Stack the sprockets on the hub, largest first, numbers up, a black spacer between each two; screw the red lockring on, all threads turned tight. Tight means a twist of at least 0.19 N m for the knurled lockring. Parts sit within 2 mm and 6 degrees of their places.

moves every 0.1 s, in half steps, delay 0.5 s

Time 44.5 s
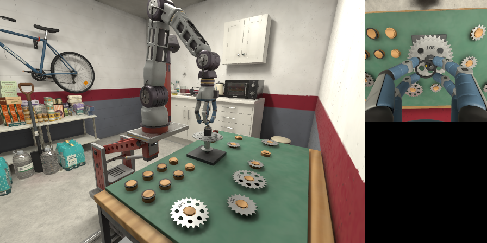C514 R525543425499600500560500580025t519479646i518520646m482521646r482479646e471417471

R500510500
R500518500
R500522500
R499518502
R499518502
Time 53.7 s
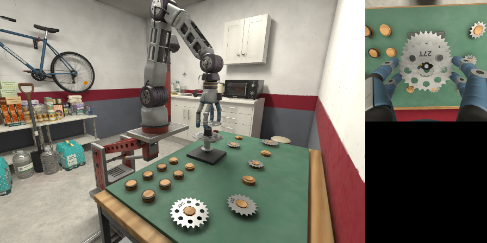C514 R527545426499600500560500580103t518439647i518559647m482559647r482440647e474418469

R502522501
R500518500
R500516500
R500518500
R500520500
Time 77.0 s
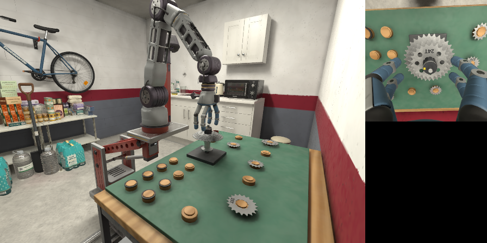C514 R524546424500600501560500580093t518446646i518555646m482555646r482444646e473418469

R411548442t500507500i500489500m500489500r500512500
R414556444t500509500i500495500m500495500r500505500
R423564450t500510500i500496500m500495500r500505500
R433568456497498501500t500504500i500499500m500499500r500501500
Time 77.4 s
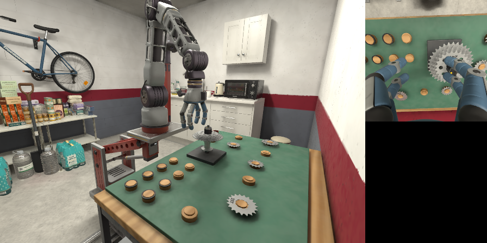C514 R508544414500600501561499580071t518455646i518542646m482542646r482457646e468417468

R447566464t500507499i500485497m500485497r500515497
R461562475t500501500i500499500m500499500r500501500
R477552484t500504500r500500501
R488540493r500495501
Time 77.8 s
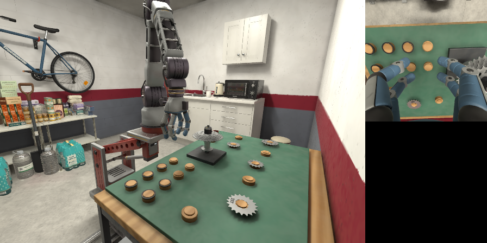C514 R490553402501600501561499580051t518463646i518529646m482530647r482469647e467419458

R495526497499500502500
hold
hold
hold
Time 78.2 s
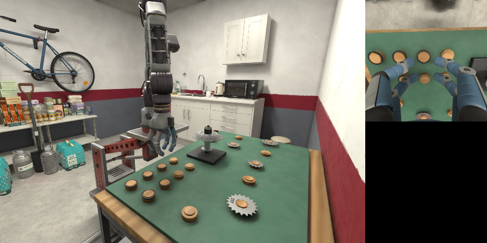C514 R479566394501600501560499580035t518471646i518521645m482522645r482477645e467424443

hold
R502510501
R503522502
R505532503
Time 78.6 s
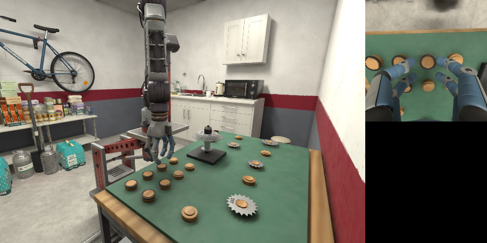C514 R477572393500600500560500580039t518472646i518527646m482527646r482473646e467426437

R504536505
R502534504
R502526501
hold
R500504500
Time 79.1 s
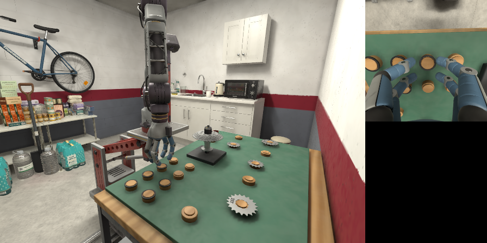C514 R478574393500600500560500580039t518472646i518527646m482527646r482473646e468427435

hold
Rt500503500i500497500m500497500r500503500
Rt500504500i500496500m500495500r500504500
Rt500504500i500496500r500504500
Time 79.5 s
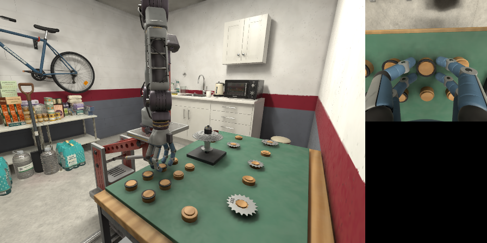C514 R478580394500600500560500580039t518472646i518527646m482527646r482473646e470431429

Rt500504500i500496500m500495500r500504500
Rt500504500i500496500m500496500r500504500
Rt500504500i500496500r500504500
Rt500501500i500498500r500502500
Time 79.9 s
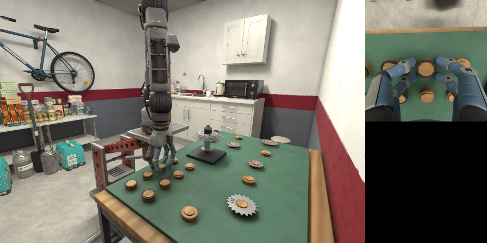C514 R478581394500600500560500580036t518474646i518526646m482526646r482474646e470431429

hold
Rm500498499
hold
hold
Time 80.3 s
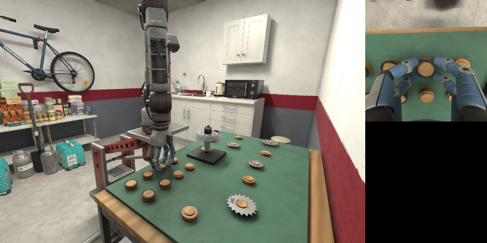C514 R478581394500600500560500580027t518479646i518522646m482521647r482478646e470431429

R500492500
R502482501
R503472502
R509468505
R519460511m500499500
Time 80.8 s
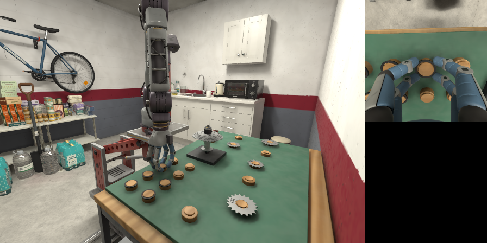C514 R478581394500600500560500580027t518478646i518521647m482520646r482479646e470431429

R531452518
R544442528
R556436535
R565432543
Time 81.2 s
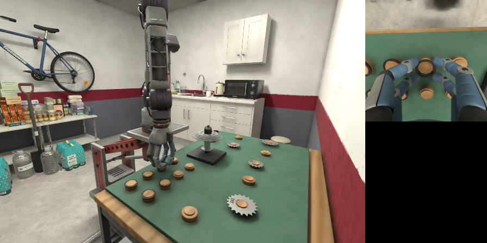C514 R478578394500600500560500580027t518478646i518521647m482520646r482479646e469429432

R570430546
R574432548
R578438549
R581444551
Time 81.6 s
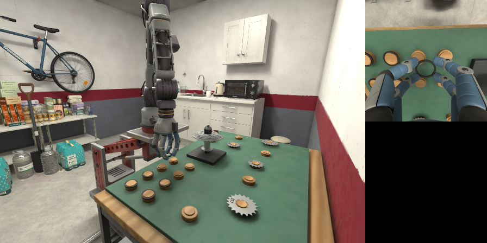C514 R484568398500600500560500580027t518478646i518521647m482521646r482479646e470424443

R582450554
R580462553
R575474549
R566490542
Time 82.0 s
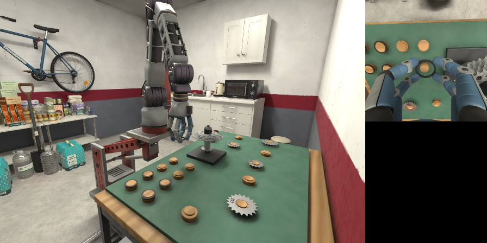C514 R498554407499600500560501580027t518478646i518521647m482521646r482479646e470419460

R554502534
R539512525
R525514517
R514510508
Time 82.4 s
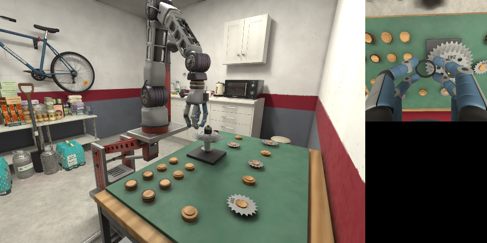C514 R514544418499600499560501580027t518478646i518521647m482521646r482479646e469417469

R505504503501500498500
hold
hold
R500510500
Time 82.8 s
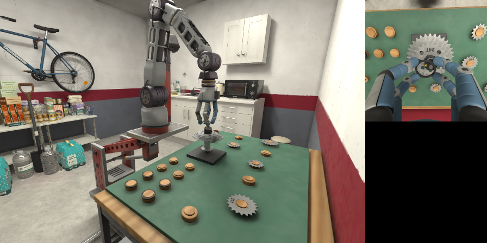C514 R525544425499600500560501580027t518478646i518521647m482521646r482479646e473417470

R499518502
R501522503
R499518502
R500518500
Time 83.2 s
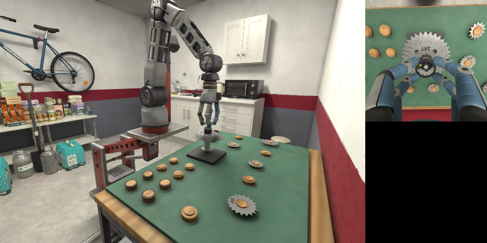C514 R527545426500600500560500580027t518478646i518521647m482521646r482479646e474418469

R500518500
R500524500
R500526500
R500520500
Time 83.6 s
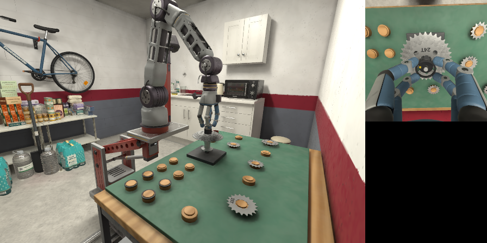C514 R527547426500600500560500580027t518478646i518521647m482521646r482479646e476418468

R500512500
Ri500499500m500499500
R500502500t500499500i500501500m500501500r500499500
hold
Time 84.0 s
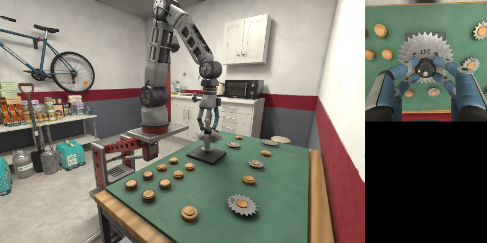C514 R527552426500600500560500580027t518478646i518521647m482521646r482479646e478419466

Rt500498500i500502500m500502500r500498500
Rr500498500
Rt500496500i500505500m500504500r500496500
Rt500495500i500506500m500505500r500495500
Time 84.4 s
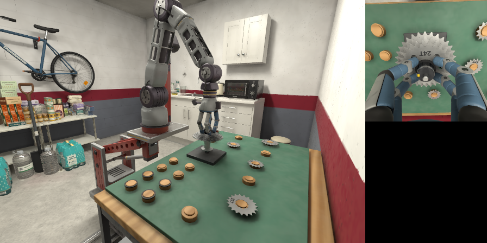C514 R527554426500600500560500580027t518478646i518521647m482521647r482479646e480420464

Rm500505500r500495500
Rt500497500i500504500m500504500r500496500
Rm500503500
hold
Rt500501500i500498500m500498500r500502500
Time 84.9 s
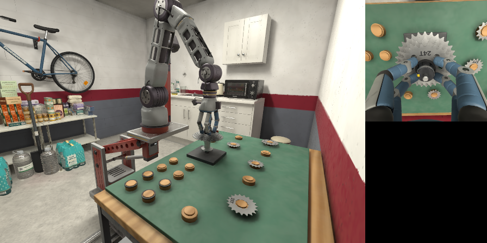C514 R527554426500600500560500580030t518476646i518522646m482522646r482477646e480420464

Rt500502500m500497500
hold
R500500500t500503499i500496499m500496499r500504499
R500490500t500506499i500491498m500491498r500509498
R500480500t500507499i500491498m500491498r500510498
